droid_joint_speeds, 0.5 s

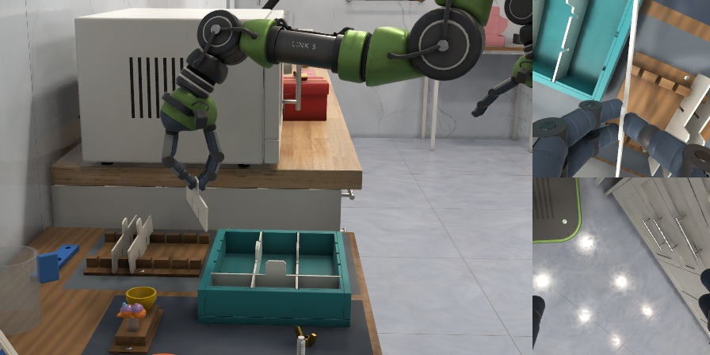R joints -4 -45 134 0 -110 -1, 195 -212 191, 34 3 -94, 94 8 34, 126, tips 0 -75 146, 12 74 147, -12 74 147. L joints 21 2 94 -20 -67 -143, 478 400 152, -5 -7 -100, 58 81 -9, 0, tips 0 8 144, 12 -6 146, -12 -6 146. Torso joints 816. Base. Camera -370 1245 470, 62 -74 -25, -77 -64 1

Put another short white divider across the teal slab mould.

[0.00, 0.00, 0.00, 0.00, 0.00, 0.00, 0.00, 0.000, 0.000, 0.000, 0.000, 0.000, 0.000, 0.000, 0.000, 0.000, 0.08, -0.19, 0.22, -0.29, -0.52, 0.84, 1.00, 0.000, 0.000, 0.000, 0.000, 0.000, 0.000, 0.000, 0.000, 0.000, 0.000, 0.000, 0.000, 0.000]
